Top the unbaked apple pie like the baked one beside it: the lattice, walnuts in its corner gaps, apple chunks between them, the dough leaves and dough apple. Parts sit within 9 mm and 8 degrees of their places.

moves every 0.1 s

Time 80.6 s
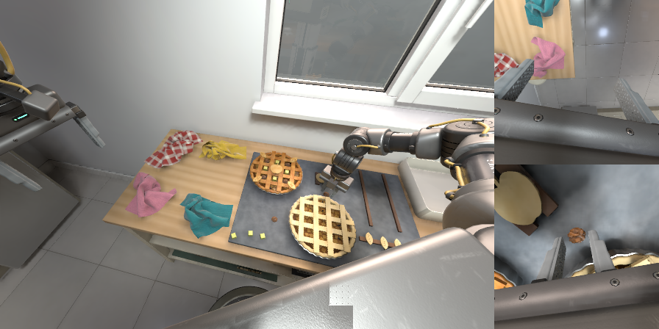C550 R588675356500600500573500432033e623569321 L416568308500600500451500413110e378487258 E484550

R500511500
R500508500
R500505500
R500503500
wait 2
R500500500
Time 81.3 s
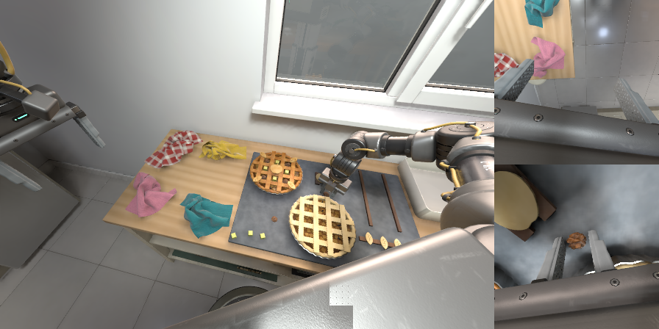C550 R588679356500600500573500432033e622571322 L416568308500600500451500413110e378487258 E484550

R500499500500500500497
R499499500
hold
R500499500500500500497
hold
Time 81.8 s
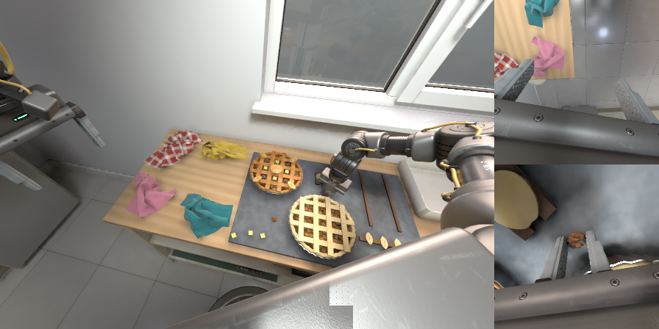C550 R588678356500600500573500432027e622571322 L416568308500600500451500413110e378487258 E484550

R500499500500500500497
R500500500
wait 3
R500500500500500500496
R500500500500500500509
hold
R500498500
R500496500
R500491500
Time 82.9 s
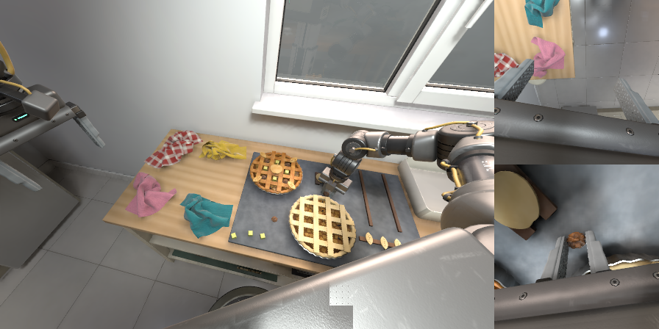C550 R588678356500600500573500432025e623571322 L416568308500600500451500413110e378487258 E484550

R500486500e504489499
R500479500
R500476499
R500480499
R500487500
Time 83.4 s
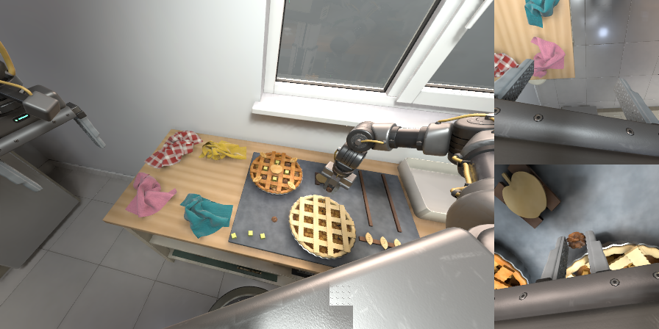C550 R588668356500600500573500432025e625565321 L416568308500600500451500413110e378487258 E484550

R500494500
R500498500
hold
hold
R499496498500501500500
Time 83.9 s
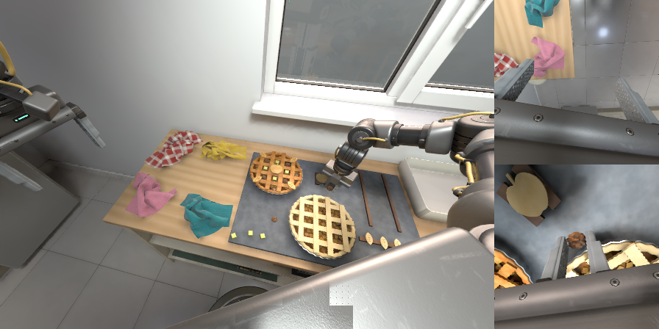C550 R588666356500600500573500432025e626565320 L416568308500600500451500413110e378487258 E484550

R499491494500504500500
R498488484500510500500
R497489473500516500500
R495492461500523500500
R493496451500528500500
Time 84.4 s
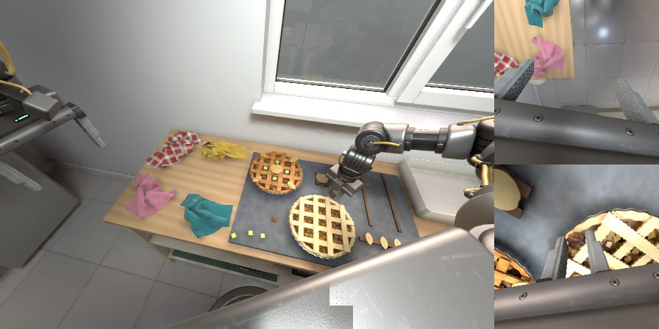C550 R586661342500600500551500414025e631563316 L416568308500600500451500413110e378487258 E484550

R493499446500531500500
R493500446500533501500e511500486
R492501446499533501500
R492502447499532500500
R494505452499529500500
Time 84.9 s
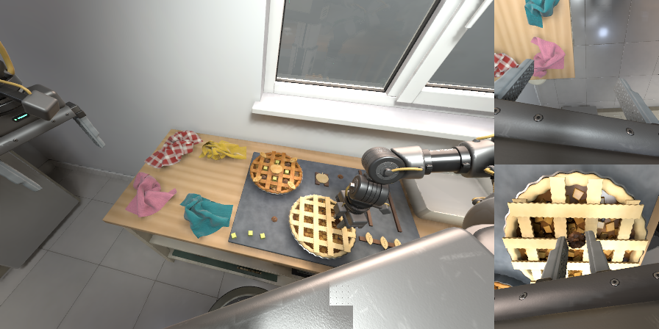C550 R582662314500600501496501400025e636564309 L416568308500600500451500413110e378487258 E484550

R495508460499524500500
R496511474499516500500
R498513487500508500500
R500512496500503500500
R500509499
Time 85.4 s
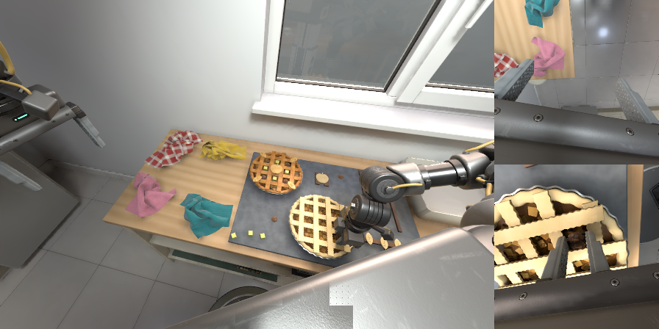C550 R581667305500600500476500403025e635569308 L416568308500600500451500413110e378487258 E484550

R500505500
R500503500500500500510
R499501500500500500507
hold
R500500500
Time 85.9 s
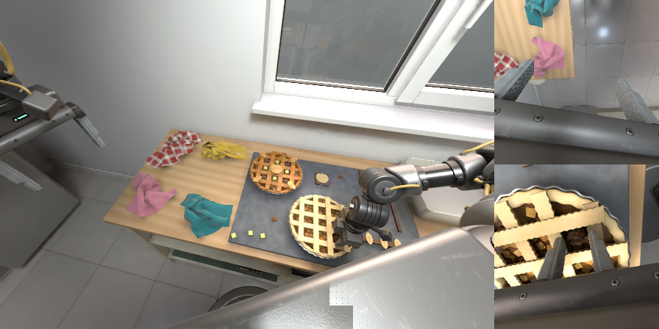C550 R581669305500600500476500403032e635570308 L416568308500600500451500413110e378487258 E484550

hold
hold
hold
R500496500
R501491500
R507485496500497501500
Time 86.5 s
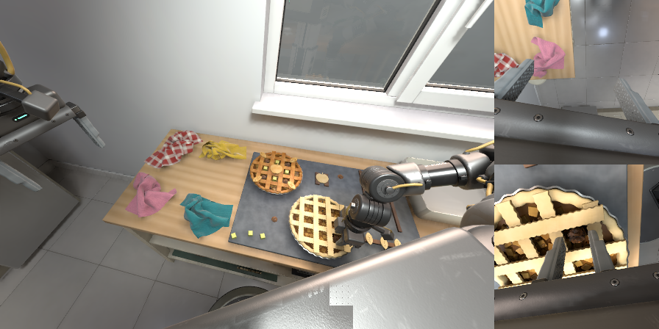C550 R581666305500600500476500403032e636569308 L416568308500600500451500413110e378487258 E484550

R517483491500494500500
R532486484500489500500
R544492479500485500500
R552496475500483500500
R554499474500482500500
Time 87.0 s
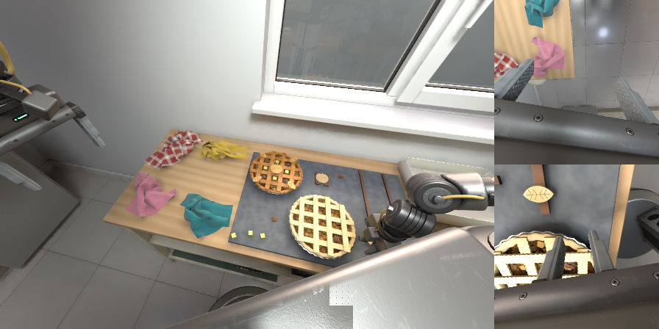C550 R601661295500600500499500400032e649558286 L416568308500600500451500413110e377487258 E484550

R551501475500482500500
R546503478501483500500
R536506484501487500500e507484465
R526508488500491500500e503492479
R514508494500495500500 L500500500
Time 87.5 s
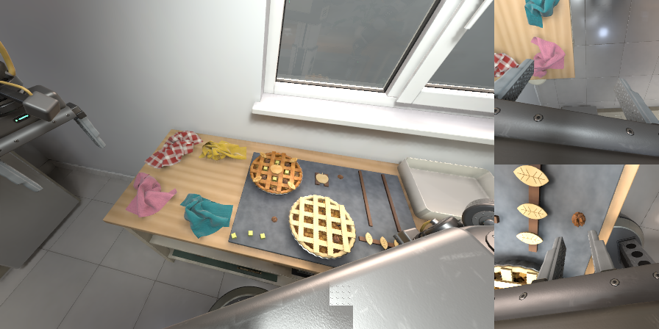C550 R621664285500600500523500403032e655546265 L416568308500600500451500413110e378487258 E484550

R507507496
R502504499500499500500
hold
L500500500
hold
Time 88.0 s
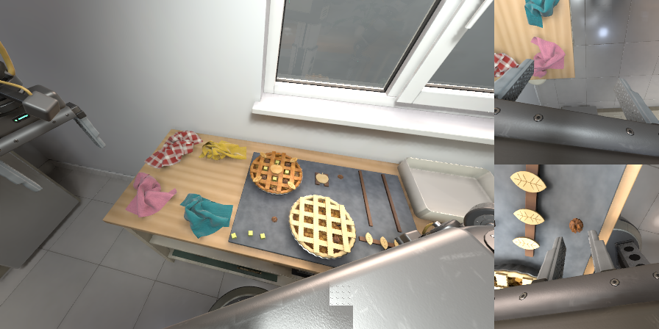C550 R622666285500600500524500403032e655546264 L416568308500600500451500413110e378487258 E484550

R499501500
R499505500
R500510500
R500518500500501500500
R500524500
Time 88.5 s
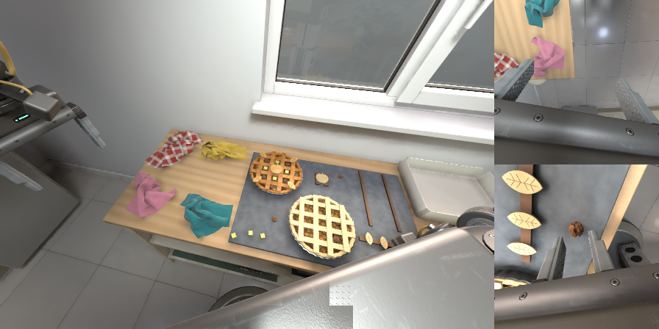C550 R621671285500600500523500403032e654549268 L416568308500600500451500413110e378487258 E484550

R500522501
R500516501
R500511500
R500507499
R500505499
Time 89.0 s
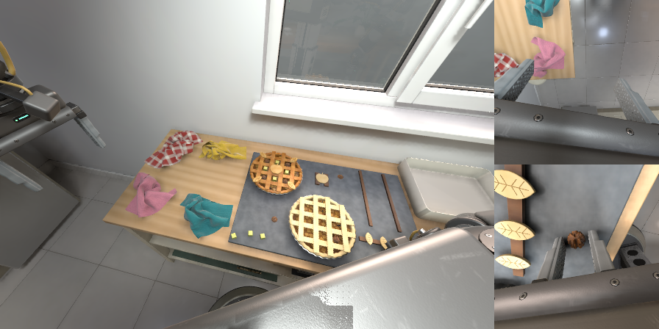C550 R622679285500600500523500403032e653554275 L416568308500600500451500413110e378487258 E484550

R500503500
hold
hold
R500500500500500500497
R500498500
R500497500
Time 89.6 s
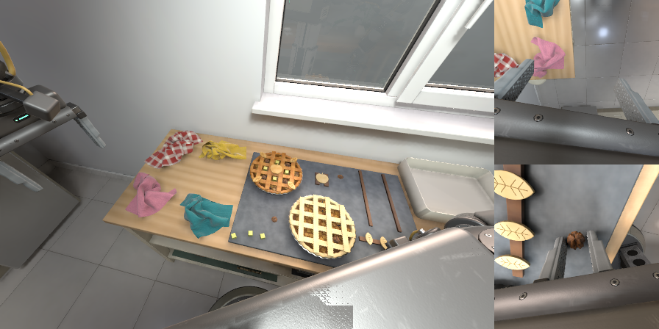C550 R621678285500600500523500403029e653554275 L416568308500600500451500413110e377487258 E484550

R500497500
hold
hold
R500500501500500500497
R500500501500500500496
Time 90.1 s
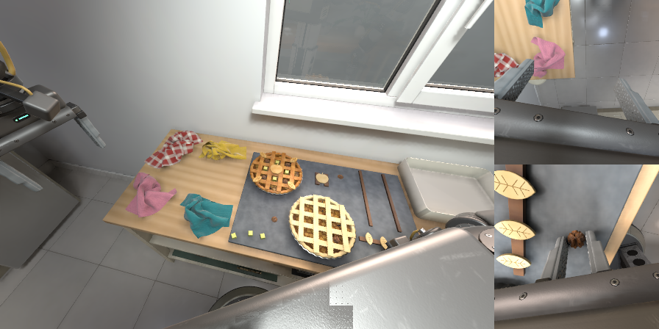C550 R622678285500600500523500403025e653554275 L416568308500600500451500413110e378487258 E484550

hold
R499500499500500500497
hold
hold
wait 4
R500499500
